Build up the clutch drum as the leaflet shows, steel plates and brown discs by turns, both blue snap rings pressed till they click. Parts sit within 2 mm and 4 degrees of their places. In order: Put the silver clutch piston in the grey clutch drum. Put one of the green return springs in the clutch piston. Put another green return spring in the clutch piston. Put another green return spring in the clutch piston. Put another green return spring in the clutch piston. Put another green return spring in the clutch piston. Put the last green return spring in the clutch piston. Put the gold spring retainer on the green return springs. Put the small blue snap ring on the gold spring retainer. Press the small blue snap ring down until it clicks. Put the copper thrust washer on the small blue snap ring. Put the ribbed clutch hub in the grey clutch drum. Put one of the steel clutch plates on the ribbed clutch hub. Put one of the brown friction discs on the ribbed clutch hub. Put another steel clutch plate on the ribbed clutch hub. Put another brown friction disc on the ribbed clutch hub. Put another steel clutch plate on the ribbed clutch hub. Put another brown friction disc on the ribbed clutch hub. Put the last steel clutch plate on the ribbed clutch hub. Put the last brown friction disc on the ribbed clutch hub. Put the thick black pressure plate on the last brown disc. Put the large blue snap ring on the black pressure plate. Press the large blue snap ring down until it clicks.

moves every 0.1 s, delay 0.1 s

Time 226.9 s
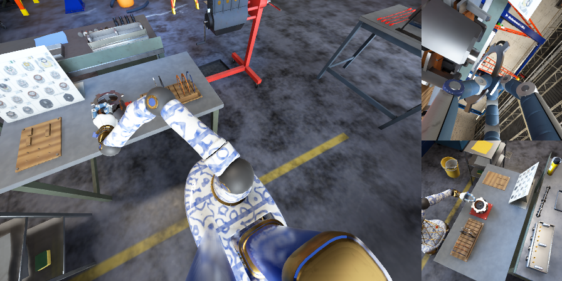C562 R367636367455501590497400500000t500493645i503505645m494504645e459587331

R503499500500490498500
R503498500501490498500
R502499500501489498500
R502499500500489499500e516493511
R502499500500489498500
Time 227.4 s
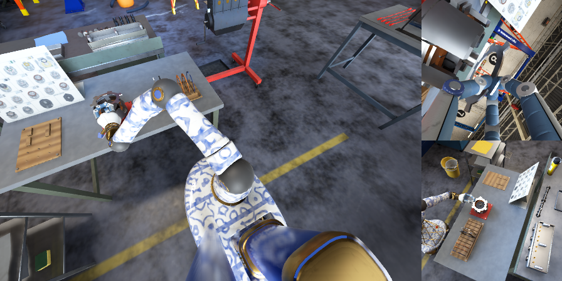C562 R367636367441503581494400499000t500493645i503505645m494504645e466582335

R502499500500489498500
R502499500500490499500
R502499500500491499500
hold
R500499500
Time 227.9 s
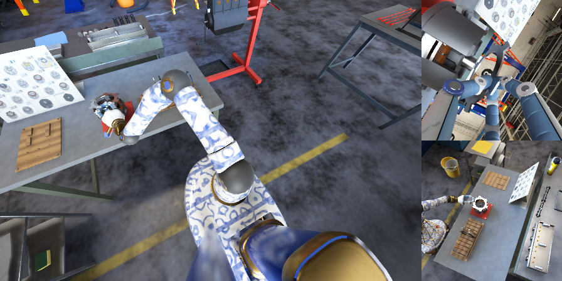C563 R368636367427506568491400499000t500493645i503505645m494504645e474578340

hold
hold
R500508501501499500500
R499516501
R499517500
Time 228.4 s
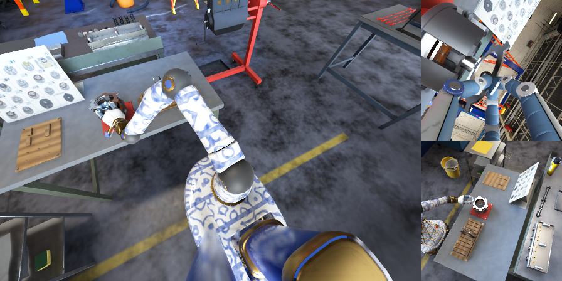C562 R368637367426506567491400498000t500493645i503505645m494504645e474578340

R499513499501500500500
R500513500
R500514502
R501510504
hold
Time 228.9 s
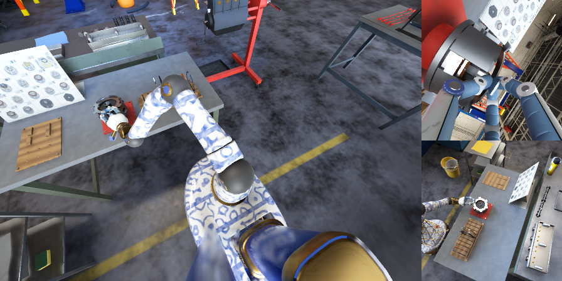C562 R367645366426505567491400498000t500493645i503506645m494504645e471584341

hold
R501501503496505498500t500527481i470479468m532481469
R501501502492509495500t500510495i488492492m513492492
R501500501489513493500t500499500i500501500m500500501e494493492
R500500499486515492500i501500500m499500500
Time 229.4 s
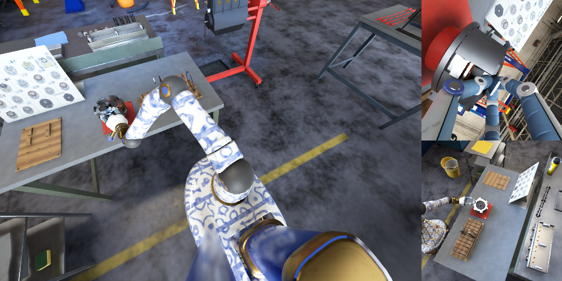C562 R367646367430512571488401504000t500493645i503506645m494505645e470583340

R500500497484516491500t500499499i501501499m499500499
R500498495483516492500t500499499i501500499m499500499
R501497493483514493500t500495499i505503499m496502499e494496492
R502496492483510493500t500493500i508503500m495503500e496498496
R503497491486506494500t500492500i508502501m494503501
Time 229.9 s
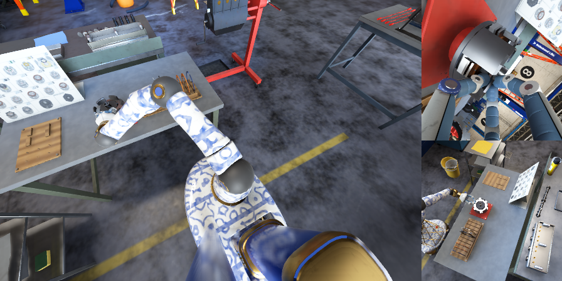C562 R368646365456541580479409536007t500487646i507508645m491506645e466580334

R504498490489502495500t500494500
R505496489493500497500t500497500i503500501
R506494489t500501501
R504495492t500503500
Rt500503500
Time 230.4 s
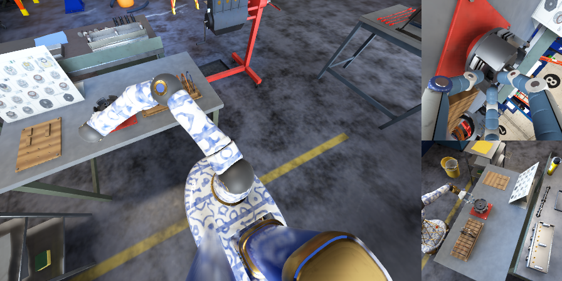C562 R371645360463557573475418552021t500479646i515509646m485509646e467577334

Rt500502500
hold
R501499500499501500500
R503496499495505503500
R508493501490509507500
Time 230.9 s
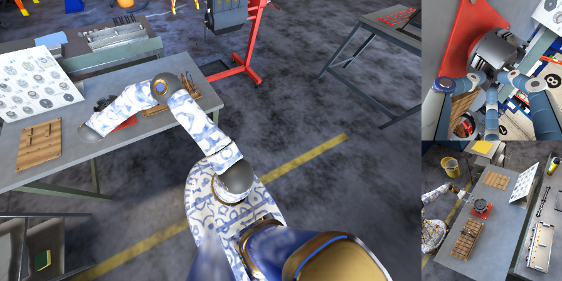C562 R371644359464558573476419553019t500482646i515509646m485509646e467576334

R521490510485515510500
R535489519482519511500e532490519
R545489526481520510500e541490523
R550490530480521509500e546490522
R552490532481521509500e549491520
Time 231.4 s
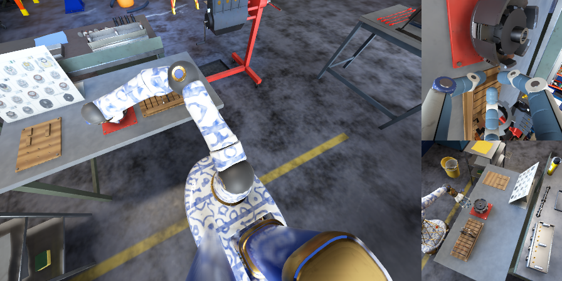C562 R387640367473573563509437577019t500482646i515509646m485509646e480572341

R552490533482521509500e549493517
R551491535482521509500e547496514
R550492537483521508500e545500512
R549492538485520506500e541502509
R548492539486519506500e537503507
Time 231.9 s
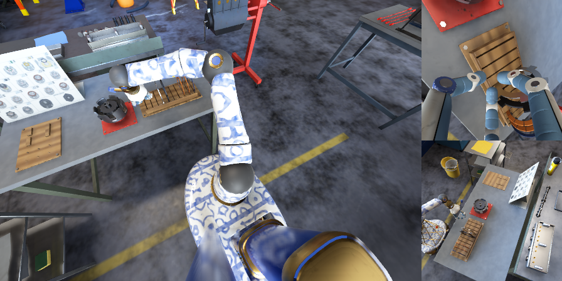C562 R414636384481587546549467581019t500482646i515509646m485509646e505569349

R547492539488519505500e532505506
R546493541489518504500
R544494542490518503500
R543494542491517503500
R542493542491517502500
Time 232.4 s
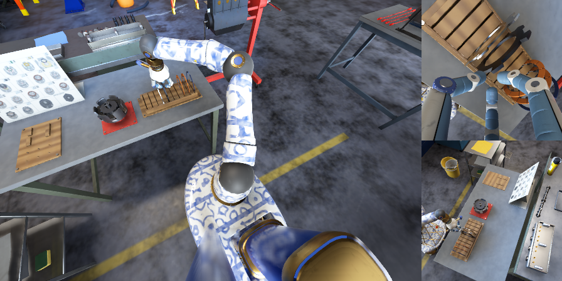C563 R441632408487594531578490562019t500482646i515509646m485509646e523573352

R541494541492516502500
R533498534494513502500
R525500525496510501500
R513501514498506500500
hold
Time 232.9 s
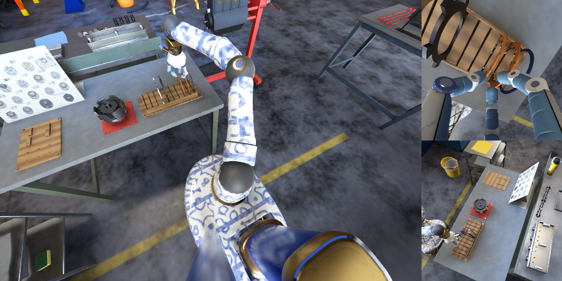C563 R456631423490597522589499545019t500482646i515509646m485509646e524576354

hold
hold
R498511501499499500500
R497523502
R497527503
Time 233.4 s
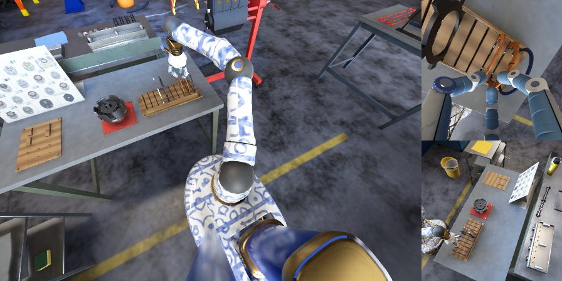C562 R456634423490597522589499545019t500482646i515509646m485509646e523578355

R498522503
R498513502
hold
hold
hold
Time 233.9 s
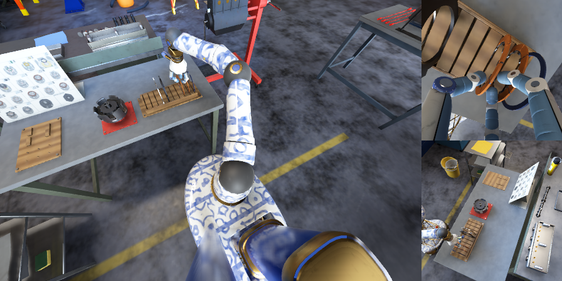C563 R455642424490597521589499546019t500482646i515509646m485509646e523582356

Rt500505500i496497500m504497500
hold
Rt500505500i496497500m504497500
Rt500505500i496497500m504497500
Rt500505500i496497500m504498500
Rt500503500i495497500m504497500
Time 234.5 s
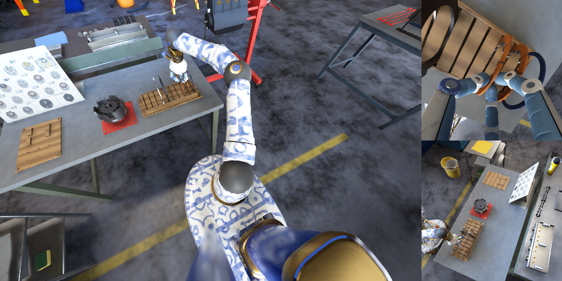C562 R455642424490597522589499546008t500488647i511506647m489506647e523582356

Rt500499500i495497500m500500499
Rt500501499i496497499m501499499
Rt500517491i482489487m519489488
Rt500530480i468481468m533480470
Rt500538469i461476451m540476453
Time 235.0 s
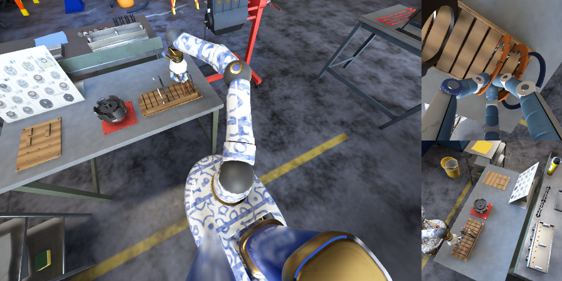C562 R455642424490597522589499546001t500490647i506504647m493505646e523582356

Rt500536470m538477454
Ri462477453m538477455
hold
hold
R500490500
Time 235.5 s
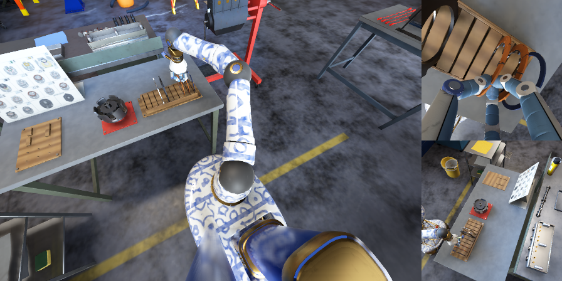C562 R455642424490597522589499546000t500492645i504504646m495504645e523582356

R500481500e498496498
R500476499
R500474498502498500500
R497469492507491499500
R494462485512484498500
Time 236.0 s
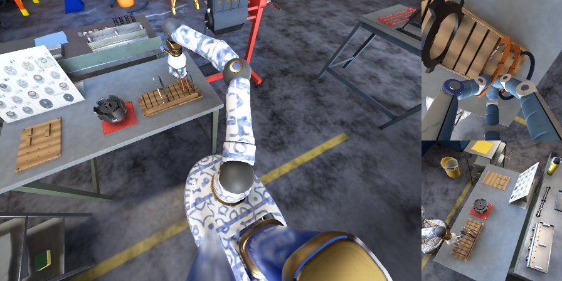C563 R455633424490597522589498547000t500492645i504504646m495504645e522579355

R491456480516478497500
R488454478518475497500
R483459476520475495500
R476469473520476494500e510480485
R467483470520477492500e500484489
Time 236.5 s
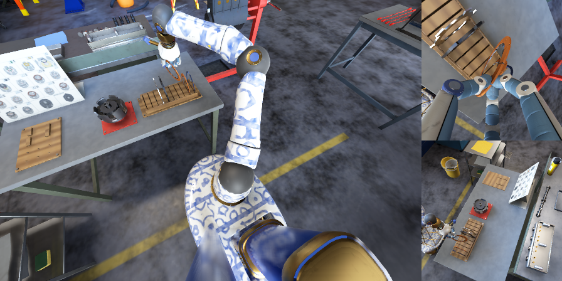C562 R449611415482588544564476573000t500492645i504504646m495504645e531564347

R461494469521478490500e491485490
R455501467522479489500e481486492
R452506466521480489500e475489493
R451510465521481490500e468492495
R449512466522482490500e463496496
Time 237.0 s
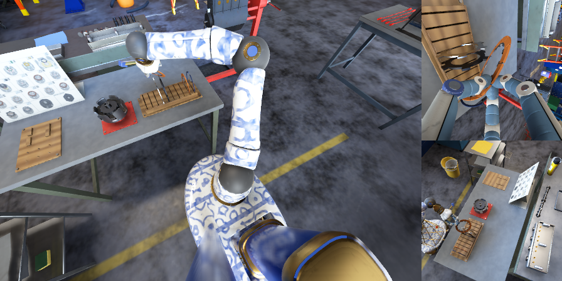C562 R428607399474570566525439575000t500492645i504504646m495504645e525557342

R449515468522485492500e456501498
R449518470521488494500e451508500
R448521472520491495500e446515501
R448524473519493497500e441523499
R448527475519495498500e439530497
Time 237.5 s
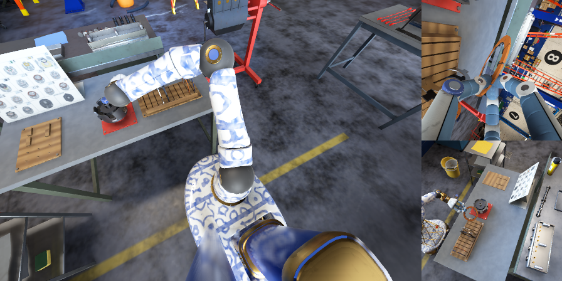C562 R400615383463545581498412548000t500492645i504504646m495504645e500559341

R449528477518497499500e438536493
R450529478518497500500e440540488
R453529480517497500500e446540483
R465528485513498500500e458537485
R478526491508499501500
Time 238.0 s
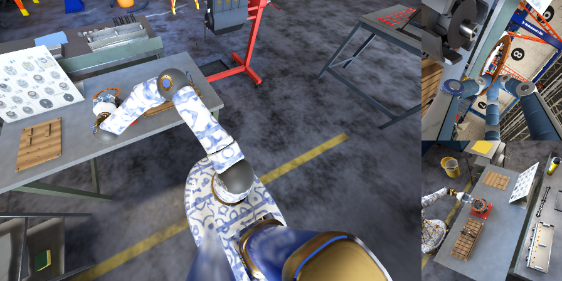C562 R373628370457518589492402516000t500492645i504504646m495504645e469577336

R491516497504500501500
R498506500
hold
hold
hold
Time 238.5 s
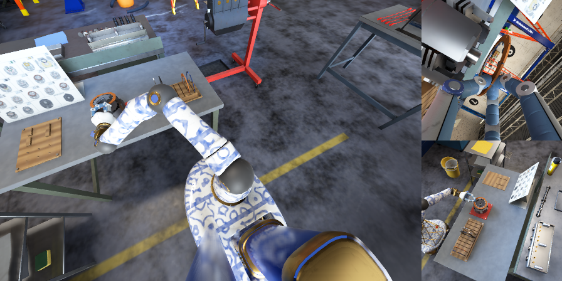C562 R367636368456510589493401508000t500492645i504504646m495504645e461586333

hold
R501507499499500499500
R501514498497500499500
R501516499
R501513500
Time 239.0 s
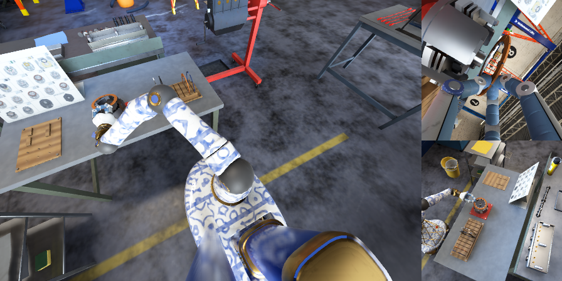C562 R367639367456513589492401510000t500492645i504504646m495504645e461587333

R501511500
R500510500
R500507500
hold
hold
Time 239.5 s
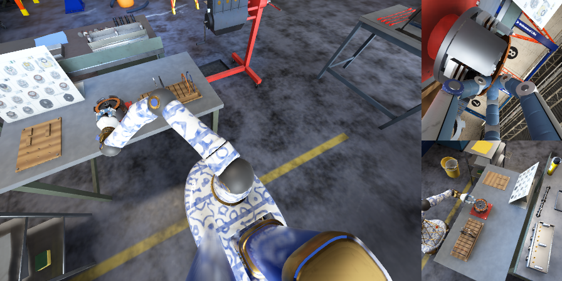C562 R367645367456513589492401511000t500492645i504504646m495504645e460590333

hold
R500499501494500498500t500519488i477485480m523486481
R500498501488500497500t500501500i499500500m501500500
R500498500485500495500t500499500i501500500m499500500
R500499500483500493500t500499500i501500500m499500500e511491507
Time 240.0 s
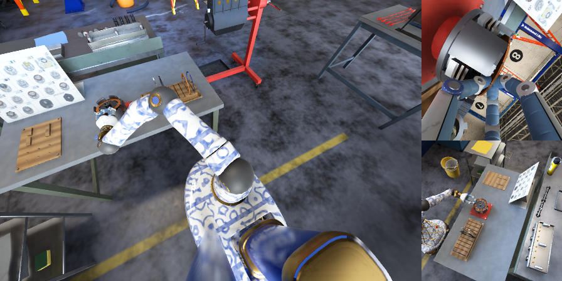C562 R367645368457522588490402519000t500491646i505505646m495505645e461588334

R500499500481500491500t500499499i501500499m499500499
R500500500480499490500t500499499i501501499m498501499
R500500500479499490500t500494499i507504499m494503500
R500500500478500490500t500492499i507503500m493503501
R500500500478500490500t500492500e500505503
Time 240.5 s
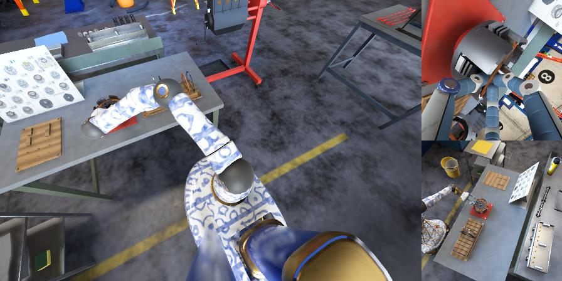C562 R367646367464556574475417551008t500486646i509507646m491507645e466583337

R500499499481499491500t500495500i504501501m496501501
R501494499489499495500t500499501
R501488497499500500500t500503501
R504485492507500503500
R507487487510500505500t500503500
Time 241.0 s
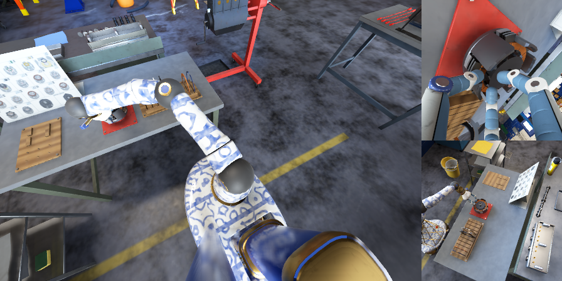C563 R368644366471577558466436569021t500479647i515509646m485509646e467584337

R506492491507500504500
R502497497
hold
hold
R503497499497506503500
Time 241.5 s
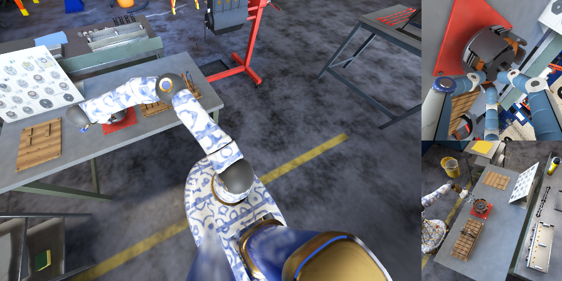C563 R369640363468569564470428562019t500482647i515509646m485509646e469579337

R507495500493512508500
R518494506489517511500e514498510
R530494514486520512500e525497517
R538493521484522513500e533494520
R541493523484523513500e537493519
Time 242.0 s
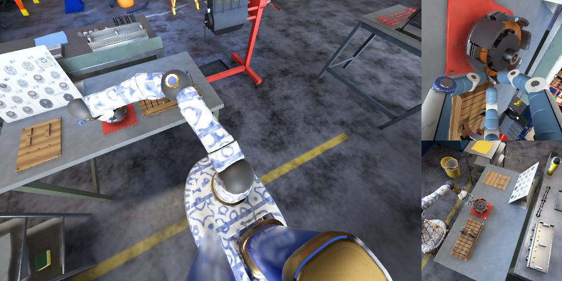C562 R377638365472574561496436576019t500482647i515509647m485509646e475578341

R543493525485523512500e539494518
R543494527486523512500e540496517
R544494529487524513500e541497515
R544494530487525513500e541498512
R544493531488525512500e540500510
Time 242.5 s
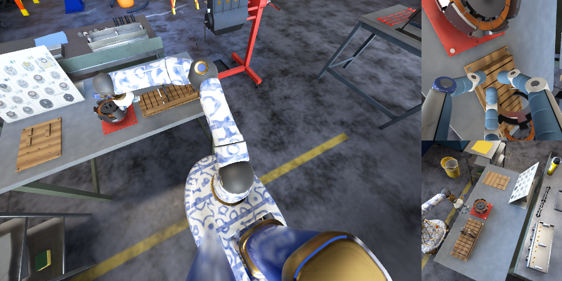C562 R399635379477583551544462582019t500482647i515509647m485509646e496575350

R544494533489525512500e540501508
R544494534490525512500e538501506
R541494532491523511500e534502504
R534495527493520509500e528502502
R525497520495515507500e519502501
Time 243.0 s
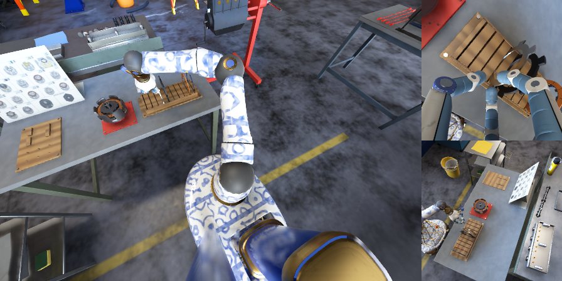C562 R422632396479587544582491557019t500482647i515509647m485509646e517576354

R513498511498508504500
R504499504
hold
hold
R497509506
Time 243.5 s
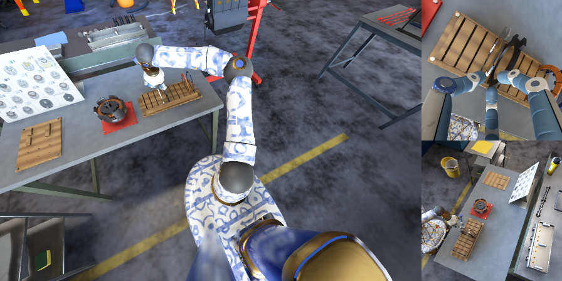C562 R429631401479588543589499545019t500482647i515509647m485509646e522576354

R493519511501501500500
R492524513
R494520510
R498512506
hold
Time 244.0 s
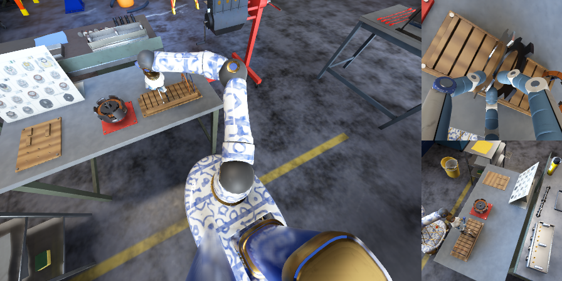C562 R426640406480587544589498545019t500482647i515509647m485509646e519581356

hold
R500499500
Rt500503500i498499500m502499500
Rt500505500i496498500m503498500
Rt500505500m504498500
Rt500505500i496497500m504498500
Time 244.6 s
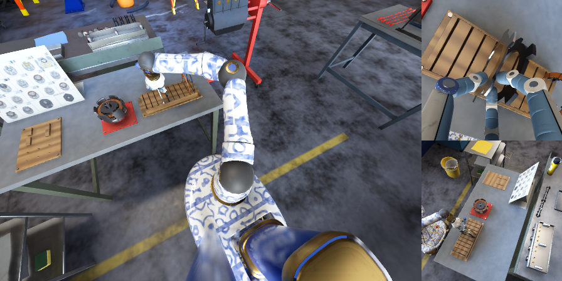C562 R426641406479587544589498545014t500485647i513508647m487508646e518581356

Rt500505500i496497500m504498500
Rt500505500i496497500m504498500
Rt500500499i495497500m504497500
Ri495497499m499500500
Rt500502499m501499499
